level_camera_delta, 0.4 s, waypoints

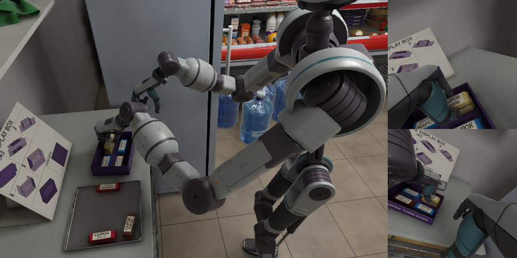R -230 809 1103, 1 99 -10, -100 1 7, 56, tips 22 6 153, 21 110 155, 9 54 93. L -391 887 978, -14 98 17, 99 14 3, 13, tips 22 -34 153, 23 -81 155, 9 -55 83. Base. Camera 948, 0 65 76, 100 1 0

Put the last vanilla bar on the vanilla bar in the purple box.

R501499500500500500499t500500500i500501500m500500500 L498516500500500500487t501494499i500504499m500500500 B500500500
